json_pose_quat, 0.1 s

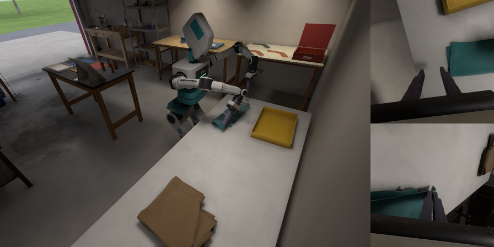R 477 -240 56, -14 -66 -74, -15 -73 67, 4. L 472 237 117, 0 0 -100, -5 -100 0, 46. Base. Camera 883 -1229 872, -49 63 -61, 81 58 -5
{"right": {"position": [0.477, -0.240, 0.056], "rotation": [0.357, 0.928, -0.097, -0.036], "gripper": 0.004}, "left": {"position": [0.472, 0.237, 0.117], "rotation": [0.001, -1.000, 0.027, 0.002], "gripper": 0.046}, "base": [0.000, 0.000, 0.000]}

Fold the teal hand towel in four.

{"right": {"position": [0.479, -0.242, 0.050], "rotation": [0.403, 0.912, -0.071, -0.031], "gripper": 0.000}, "left": {"position": [0.472, 0.237, 0.116], "rotation": [0.001, -1.000, 0.028, 0.002]}}
